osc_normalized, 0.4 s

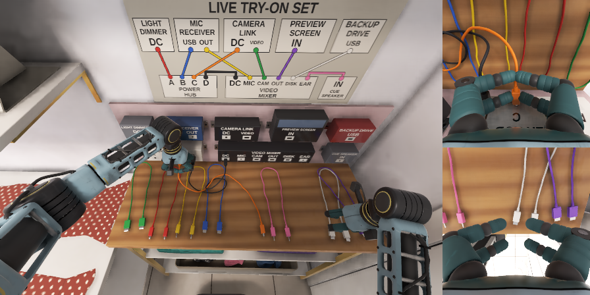R 339 -367 82, 18 0 -98, -1 -100 0, 24, tips 19 -20 109, 19 20 109, -19 20 109, -19 -20 109. L 550 158 69, 8 0 -100, 1 100 0, 0, tips 19 5 109, 19 -7 110, -19 -12 108, -19 11 108. Base. Head 0 49. Camera 129 -1 671, 66 0 -75, 0 -100 0

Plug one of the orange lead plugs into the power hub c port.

[-0.003, 0.000, 0.001, 0.000, 0.000, 0.000, 0.57, 0.000, 0.000, 0.000, 0.000, 0.000, 0.000, 0.000, 0.000, 0.000, 0.000, 0.000, 0.000, 0.045, 0.001, -0.006, 0.000, 0.000, 0.000, 1.00, 0.000, 0.000, 0.000, 0.000, 0.000, 0.000, 0.000, 0.000, 0.000, 0.000, 0.000, 0.000, 0.000, 0.000, 0.000, 0.000, 0.000]
